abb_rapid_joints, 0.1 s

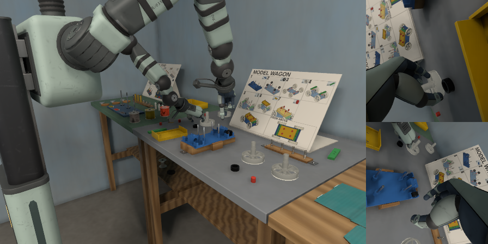R joints 138 34 3 114 -4 3 -56, 500 -252 142, 0 0 -100, 88 48 0, 24, tips 12 14 105, 13 64 105, 5 37 62, -9 34 55. L joints 98 -6 32 77 22 37 -71, 628 23 38, 57 42 -71, -60 80 -1, 24, tips 13 -14 104, 13 -64 105, 5 -37 62, -8 -34 56. Torso joints 760. Base. Camera -162 -812 374, 61 74 -28, 76 -65 -4
T_ROB_R: MoveAbsJ [138.3,34.3,2.8,114.4,-3.5,3.0,-56.1], vmax, fine, tool0;
T_ROB_R: g_MoveTo 24.1;
T_ROB_R: Set_thumb [12.5,13.8,104.7];
T_ROB_R: Set_index [12.9,64.4,105.4];
T_ROB_R: Set_middle [5.4,36.7,62.0];
T_ROB_R: Set_ring [-8.6,33.7,55.1];
T_ROB_L: MoveAbsJ [97.7,-6.1,32.3,77.1,21.9,36.6,-71.3], vmax, fine, tool0;
T_ROB_L: g_MoveTo 23.8;
T_ROB_L: Set_thumb [12.7,-14.2,104.5];
T_ROB_L: Set_index [12.6,-64.5,105.4];
T_ROB_L: Set_middle [5.3,-36.7,62.5];
T_ROB_L: Set_ring [-8.5,-33.8,55.7];
Set_torso [759.6];
Set_base [0.0,0.0,0.0];

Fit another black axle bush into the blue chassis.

T_ROB_R: MoveAbsJ [138.3,34.3,2.8,114.3,-3.5,3.0,-56.1], vmax, fine, tool0;
T_ROB_R: g_MoveTo 24.0;
T_ROB_R: Set_thumb [12.6,14.3,104.7];
T_ROB_R: Set_index [13.0,63.8,105.3];
T_ROB_R: Set_middle [5.4,36.8,61.4];
T_ROB_R: Set_ring [-8.6,33.8,54.9];
T_ROB_L: MoveAbsJ [97.4,-5.3,31.1,78.2,20.7,37.6,-71.4], vmax, fine, tool0;
T_ROB_L: g_MoveTo 23.7;
T_ROB_L: Set_thumb [12.8,-14.0,104.5];
T_ROB_L: Set_index [12.2,-64.8,105.2];
T_ROB_L: Set_middle [5.3,-36.7,63.2];
T_ROB_L: Set_ring [-7.7,-33.8,55.8];
